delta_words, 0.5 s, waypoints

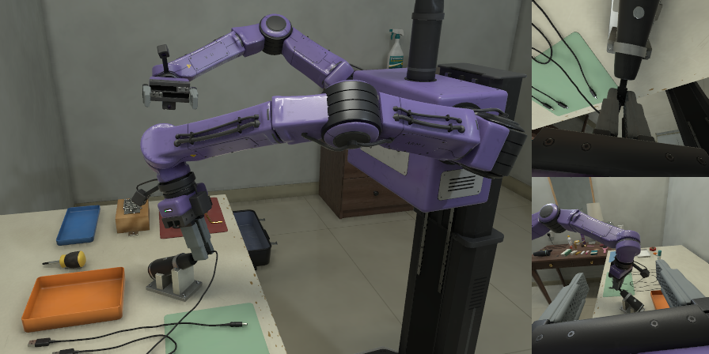R -214 226 1040, 23 7 -97, -97 -11 -23, 94. L -121 460 777, 30 95 -12, 42 -2 91, 12. Camera 1386, 0 37 93, 100 0 0

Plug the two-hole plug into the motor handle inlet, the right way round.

L left 7 down 4 away 3 tipaway 0 close 12
